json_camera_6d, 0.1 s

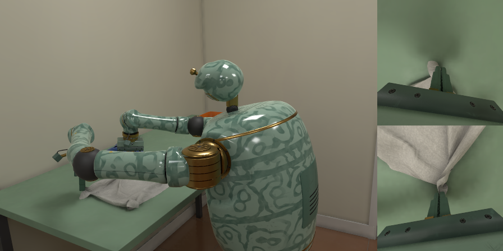R -260 171 1487, -8 94 34, -97 1 -25, 2. L -401 232 1266, -8 94 32, -23 -33 92, 2. Base. Camera 548, -5 -97 -24
{"right": {"position": [-0.260, 0.171, 1.487], "rotation": [0.232, 0.344, -0.910, -0.969, 0.006, -0.245], "gripper": 0.002}, "left": {"position": [-0.401, 0.232, 1.266], "rotation": [-0.970, -0.004, -0.243, -0.228, -0.332, 0.915], "gripper": 0.002}, "base": [0.000, 0.000, 0.000]}

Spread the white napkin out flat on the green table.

{"right": {"position": [-0.274, 0.177, 1.497], "rotation": [0.232, 0.350, -0.908, -0.969, -0.002, -0.248], "gripper": 0.000}, "left": {"position": [-0.414, 0.238, 1.277], "rotation": [-0.969, -0.009, -0.246, -0.228, -0.338, 0.913], "gripper": 0.000}, "base": [0.000, 0.000, 0.000]}
